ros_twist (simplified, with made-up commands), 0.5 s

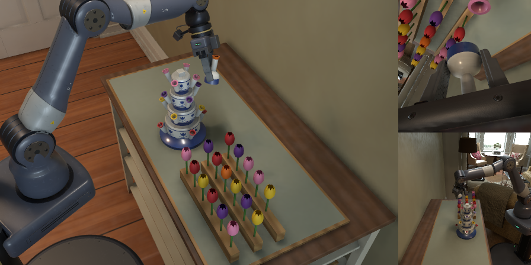R 576 -200 317, -15 -45 -88, 85 40 -35, 45. Base. Camera -223 -837 1075, 54 47 -70, 65 -76 0

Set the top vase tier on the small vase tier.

twist: {linear: {x: -0.038, y: 0.185, z: 0.039}, angular: {x: 0.11, y: -0.59, z: -0.23}}
gripper: {position: 0.035}
cmd_vel: {linear: {x: 0.000, y: 0.000}, angular: {z: 0.000}}
